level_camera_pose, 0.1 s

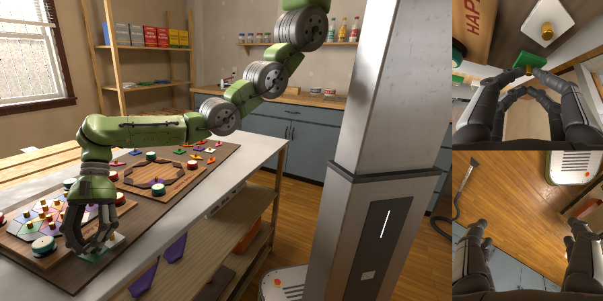R 773 294 1107, 0 100 0, -98 0 -20, 126, tips 18 -74 147, 18 74 147, -18 74 147, -18 -74 147. L -287 382 388, 5 81 -59, 100 1 9, 9, tips 19 14 147, 18 -11 147, -18 -7 146, -18 5 146. Base. Camera 442, 1 37 93, 100 -2 0
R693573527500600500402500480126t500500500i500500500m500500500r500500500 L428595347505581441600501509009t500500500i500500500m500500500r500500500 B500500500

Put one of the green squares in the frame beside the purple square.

R693574527500600500402500480126 L428590352502581441600500504000t500495499i500506498m500505498r500495498
